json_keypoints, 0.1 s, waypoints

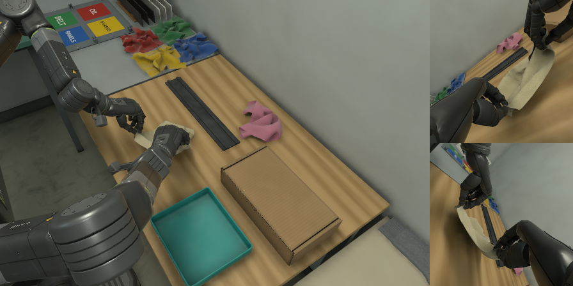R 508 -75 124, 43 21 -88, 46 79 41, 0, tips 13 46 122, 21 57 125, 4 56 125, -13 51 122, -28 53 110. L 451 85 86, 8 -2 -100, -100 -2 -8, 0, tips 16 -43 123, 22 -56 126, 4 -56 125, -13 -50 122, -27 -52 109. Base. Camera 278 -645 841, 35 55 -76, 84 -54 0
{"right": {"points": [456.0, -100.2, 229.5, 503.1, -82.8, 120.1, 512.2, -67.1, 128.3], "thumb": [13.2, 45.6, 122.3], "index": [20.7, 56.7, 125.5], "middle": [3.5, 55.7, 124.6], "ring": [-12.9, 50.7, 121.9], "little": [-27.7, 53.1, 109.6]}, "left": {"points": [441.1, 87.7, 205.7, 441.2, 84.9, 85.3, 461.1, 85.3, 87.0], "thumb": [15.8, -43.2, 122.7], "index": [21.7, -55.7, 125.7], "middle": [3.7, -55.9, 124.8], "ring": [-12.7, -50.2, 121.7], "little": [-27.1, -51.6, 109.1]}, "base": [0.0, 0.0, 0.000]}

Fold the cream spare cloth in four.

{"right": {"points": [442.0, -92.4, 254.5, 490.6, -80.6, 144.9, 502.5, -66.9, 153.5], "thumb": [17.0, 60.1, 116.3], "index": [20.2, 43.9, 120.6], "middle": [4.0, 51.4, 122.7], "ring": [-12.8, 51.4, 121.8], "little": [-27.7, 53.4, 109.6]}, "left": {"points": [438.5, 104.0, 235.7, 437.9, 98.9, 115.4, 458.5, 98.9, 117.0], "thumb": [17.7, -58.3, 116.4], "index": [20.3, -42.8, 120.7], "middle": [4.1, -50.7, 122.5], "ring": [-12.7, -51.7, 121.7], "little": [-27.2, -51.5, 109.1]}, "base": [0.1, 0.2, 0.000]}
